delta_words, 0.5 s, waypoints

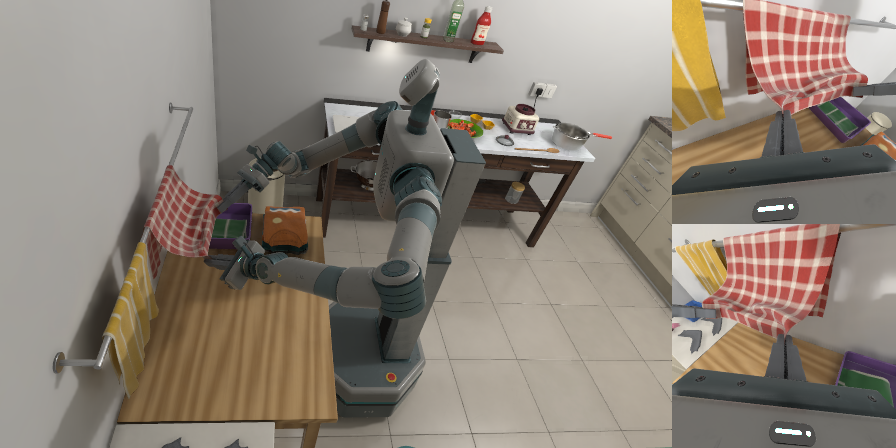R -249 936 1125, -64 49 -59, -51 31 80, 2. L -232 935 882, -72 49 48, 37 -31 88, 2. Base. Camera 1238, 9 65 76, 99 -13 0

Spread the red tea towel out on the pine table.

R right 25 up 36 away 4 tipaway 2 cw 2 tipright 7 close 2 L right 29 up 37 away 5 ccw 2 tipright 8 close 2 B500500500
